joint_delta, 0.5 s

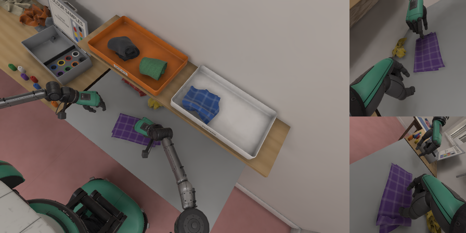R joints 92 26 -98 83 109 -45 -52, 530 39 83, 14 4 -99, -9 100 2, 34, tips 15 13 124, 15 80 125, 6 44 74, -9 40 66, -21 39 59. L joints 30 81 -32 114 91 -43 -20, 481 280 106, 7 -7 -99, -73 67 -10, 17, tips 15 -24 125, 15 -69 126, 6 -44 74, -10 -40 67, -21 -39 60. Torso joints 220. Base. Camera 322 -179 978, 38 15 -91, 58 -81 11

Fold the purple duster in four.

R448404535365534431287500t500500500i500500500m500499500r500500500l500500499 L500499500500499500500499t500499499i500500500m500500500r500499500l500500500 B500500500
